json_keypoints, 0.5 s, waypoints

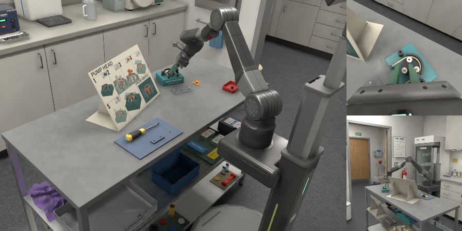R 756 -130 73, 42 39 -82, 68 -73 0, 23. Base. Camera -496 1096 901, 59 -60 -54, -68 -73 6
{"arm": {"points": [705.4, -177.0, 171.8, 740.9, -114.7, 73.2, 770.3, -146.1, 73.3]}, "base": [0.0, 0.0, 0.000]}

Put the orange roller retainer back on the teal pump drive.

{"arm": {"points": [680.9, -198.5, 211.2, 716.7, -132.5, 113.8, 752.2, -173.3, 114.2]}, "base": [0.1, 0.0, 0.000]}
